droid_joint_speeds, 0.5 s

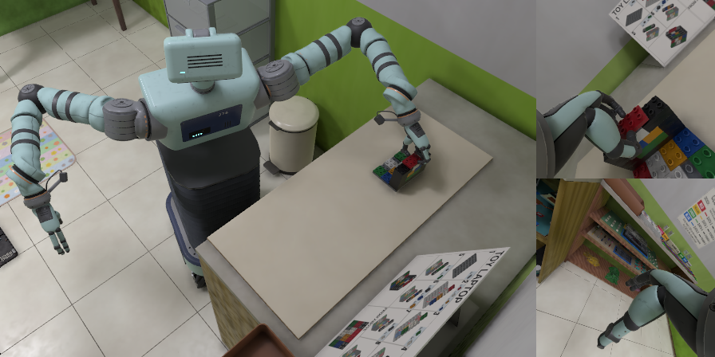R joints -56 50 66 134 107 -63 11, 264 -498 823, 0 0 -100, 100 0 0, 81, tips 13 -10 103, 18 89 104, 3 90 105. L joints 124 129 -107 118 -118 55 -156, 488 496 916, 17 -3 -99, -95 -26 -16, 16, tips 14 -19 90, 14 -59 92, 5 -37 57. Torso joints 111. Base. Camera 1049 -216 1892, -55 24 -80, 41 91 0

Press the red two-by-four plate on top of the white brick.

[0.00, 0.00, 0.00, 0.00, 0.00, 0.00, 0.00, 0.00, 0.000, 0.000, 0.000, 0.000, 0.000, 0.000, 0.000, 0.000, 0.000, -0.01, 0.00, 0.01, 0.01, 0.00, 0.00, 0.00, 0.83, 0.000, 0.000, 0.000, 0.000, -0.003, 0.001, 0.000, 0.000, 0.000, 0.000, 0.000, 0.000, 0.000]
